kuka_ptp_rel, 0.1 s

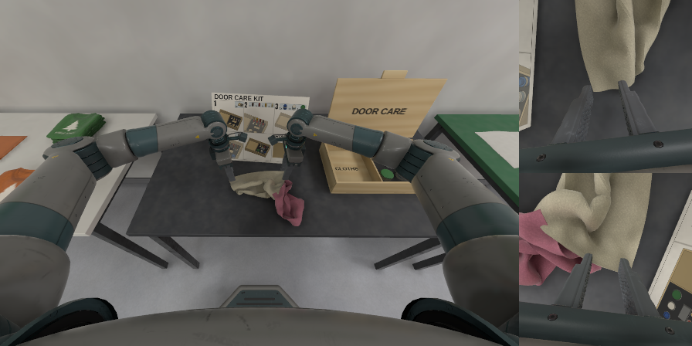R joints 67 29 -80 93 -108 85 -31, 618 -108 57, -1 9 -100, 100 6 0, 40. L joints 69 32 -83 98 -108 83 -11, 607 120 63, 2 -9 -100, -97 -24 0, 39. Torso joints 763. Base. Head 0 52. Camera 132 0 681, 61 0 -79, 0 -100 0

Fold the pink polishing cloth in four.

R: PTP_REL {A1 -0.25, A2 -0.20, A3 0.23, A4 -0.69, A5 -0.01, A6 -0.15, A7 1.45}
L: PTP_REL {A1 -0.29, A2 -0.33, A3 0.09, A4 -0.46, A5 -0.05, A6 -0.15, A7 0.82}
